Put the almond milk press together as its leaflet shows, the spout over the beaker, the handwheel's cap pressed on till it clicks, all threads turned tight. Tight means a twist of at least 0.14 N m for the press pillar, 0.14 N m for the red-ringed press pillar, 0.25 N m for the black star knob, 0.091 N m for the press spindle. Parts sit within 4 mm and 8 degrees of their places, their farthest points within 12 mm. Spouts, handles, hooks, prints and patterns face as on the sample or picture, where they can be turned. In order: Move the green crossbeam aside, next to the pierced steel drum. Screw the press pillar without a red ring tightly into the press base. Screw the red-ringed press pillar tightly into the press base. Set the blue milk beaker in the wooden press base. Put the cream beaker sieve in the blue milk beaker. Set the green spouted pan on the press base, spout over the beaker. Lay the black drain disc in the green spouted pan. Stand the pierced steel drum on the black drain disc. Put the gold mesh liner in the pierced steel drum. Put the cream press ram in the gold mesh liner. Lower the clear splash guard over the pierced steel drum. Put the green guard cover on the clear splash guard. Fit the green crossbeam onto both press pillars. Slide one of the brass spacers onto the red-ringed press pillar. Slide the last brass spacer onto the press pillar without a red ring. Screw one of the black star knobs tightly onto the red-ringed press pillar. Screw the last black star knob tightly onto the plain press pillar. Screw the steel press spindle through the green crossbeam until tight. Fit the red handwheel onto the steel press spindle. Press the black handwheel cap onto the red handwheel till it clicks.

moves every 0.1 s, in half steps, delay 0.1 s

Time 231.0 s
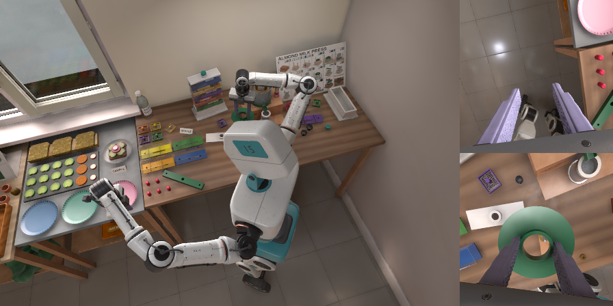C557 R508783500499600499596501474053e582728490 L383772353500600500480500598053e434726302

R551446576e511456465
R549454580501502499500e501456469
R546462585e491460476
R544472592e483476494
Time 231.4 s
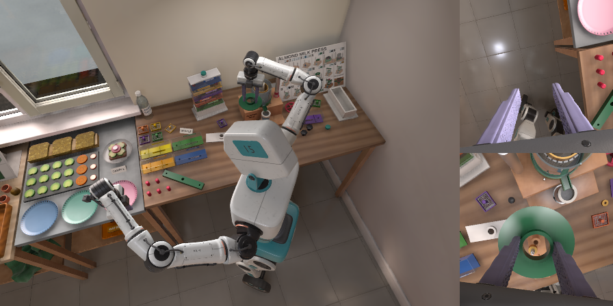C557 R520771518500600499596500473053e584720483 L383772353500600500480500598053e434726302

R541482595
R536492598
R534500599503502497500
R533508600
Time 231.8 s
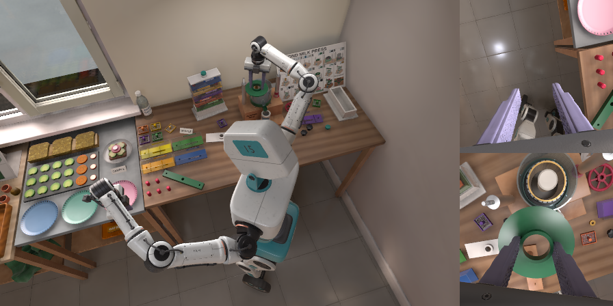C557 R528767536499600499596500473053e579719486 L383772353500600500480500598053e434726302

R531516596503502500500
R526532579
R519544559
R510544534
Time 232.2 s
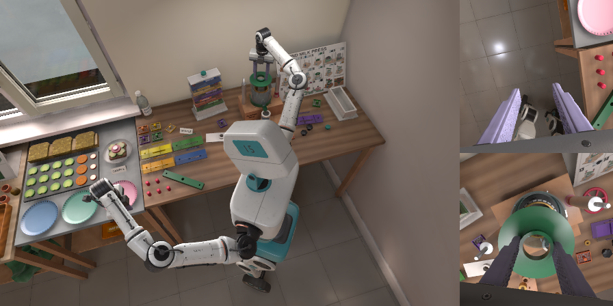C557 R534771555499600499596500472053e570723492 L383772353500600500480500598053e434726302

R502534511
R499518501
hold
hold
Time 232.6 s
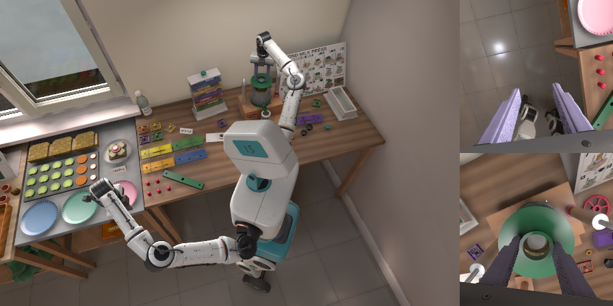C557 R536778559500600500596500472053e570726494 L383772353500600500480500598053e434726302

R500500500
R500504500
R500508500
R500510500
R500510500
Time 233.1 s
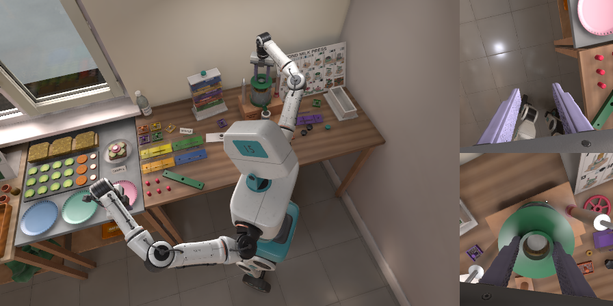C557 R536780559500600500596500472053e570727494 L383772353500600500480500598053e434726302

R500510500
R501510499
R501510499
R500510500
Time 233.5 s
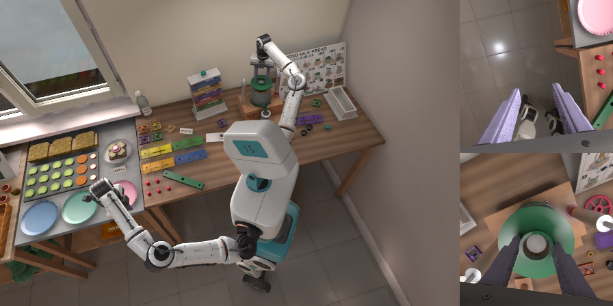C557 R536782559500600500596500472053e571728494 L383772353500600500480500598053e434726302

R500510500
R500508500
R500508500
R500510500
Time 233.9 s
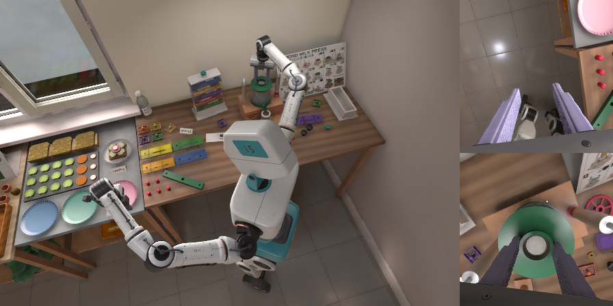C557 R536784559500600500596500472053e572728495 L383772353500600500480500598053e434726302

R500510500
R500508500
R500508500
R500510500
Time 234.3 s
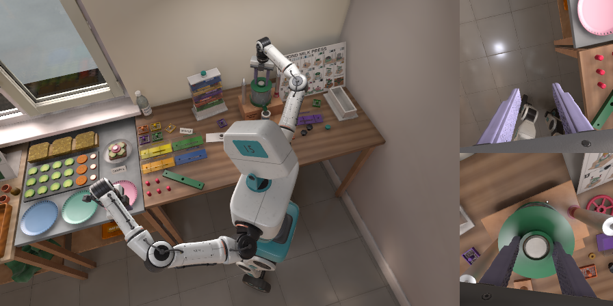C557 R536786559500600500596500472053e573729495 L383772353500600500480500598053e434726302

R500510500
R500510500
hold
hold
